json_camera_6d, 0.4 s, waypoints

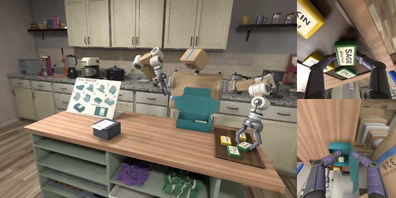R 123 -42 1141, 30 94 15, 31 -25 92, 25, tips 0 -21 146, 0 21 146. L 515 246 840, -29 95 9, 54 24 -81, 43, tips 0 30 145, 0 -30 146. Base. Camera 468, 3 -96 -27
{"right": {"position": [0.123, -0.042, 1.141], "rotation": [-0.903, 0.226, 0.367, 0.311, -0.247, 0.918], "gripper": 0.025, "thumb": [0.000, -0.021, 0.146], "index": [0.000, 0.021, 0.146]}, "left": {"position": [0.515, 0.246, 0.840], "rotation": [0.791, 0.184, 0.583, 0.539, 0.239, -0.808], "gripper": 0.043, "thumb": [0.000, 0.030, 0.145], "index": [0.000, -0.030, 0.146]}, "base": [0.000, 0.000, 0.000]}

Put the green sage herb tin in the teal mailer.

{"right": {"position": [0.123, -0.042, 1.141], "rotation": [-0.903, 0.226, 0.367, 0.311, -0.247, 0.918], "gripper": 0.026, "thumb": [0.000, -0.022, 0.146], "index": [0.000, 0.021, 0.146]}, "left": {"position": [0.516, 0.205, 0.830], "rotation": [0.811, 0.193, 0.553, 0.506, 0.244, -0.827], "gripper": 0.028, "thumb": [0.000, 0.007, 0.138], "index": [0.000, 0.002, 0.134]}, "base": [0.000, 0.000, 0.000]}
